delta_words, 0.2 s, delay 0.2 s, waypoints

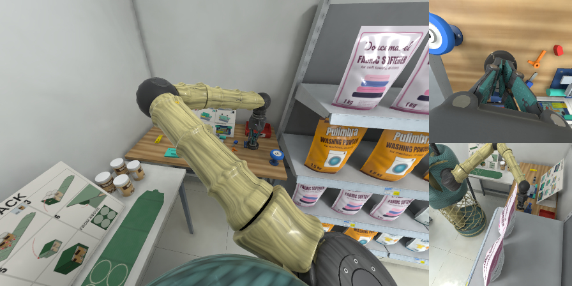R 227 499 665, 1 100 0, -91 1 43, 7. Base. Head -30 38. Camera 602, 0 62 79, 100 0 0

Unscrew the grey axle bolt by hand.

R right 0 ccw 48 close 7 B500500500 E504498
